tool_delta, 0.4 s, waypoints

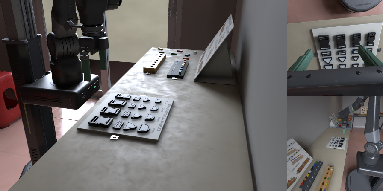R -159 284 827, 0 100 -1, 27 1 96, 110. Base. Camera 457, 0 41 91, 100 0 0

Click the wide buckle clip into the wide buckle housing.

R501508491500500500500 B500500500
